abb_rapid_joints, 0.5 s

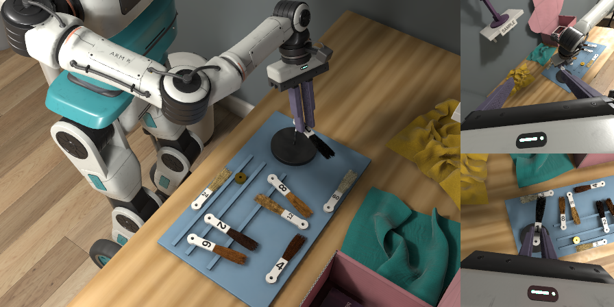R joints 78 -1 -87 78 -121 97 108, 509 27 124, 30 -18 -94, -51 -86 0, 17. L joints 31 56 14 131 -91 92 -9, 437 252 387, 62 -51 -60, -73 -65 -21, 128. Torso joints 384. Camera 728 -759 1041, -29 54 -79, 89 46 0
T_ROB_R: MoveAbsJ [78.3,-0.8,-87.0,78.1,-121.4,97.5,107.9], vmax, fine, tool0;
T_ROB_R: g_MoveTo 16.9;
T_ROB_L: MoveAbsJ [31.2,56.5,13.6,130.6,-91.0,92.0,-8.6], vmax, fine, tool0;
T_ROB_L: g_MoveTo 128.0;
Set_torso [384.3];

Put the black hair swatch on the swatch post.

T_ROB_R: MoveAbsJ [77.4,-0.9,-87.7,77.6,-122.1,96.5,108.1], vmax, fine, tool0;
T_ROB_R: g_MoveTo 0.3;
